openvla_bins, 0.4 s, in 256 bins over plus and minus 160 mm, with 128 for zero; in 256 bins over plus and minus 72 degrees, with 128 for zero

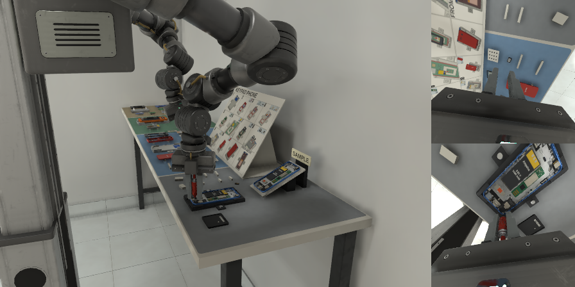R -57 140 880, 1 96 29, 99 3 -13, 15. L -94 -44 1179, 32 85 41, -90 41 -14, 22. Base. Camera 430, 0 -96 -29

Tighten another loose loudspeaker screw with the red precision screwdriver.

127 129 128 128 106 121 1 128 128 128 128 128 128 51 128 128 128
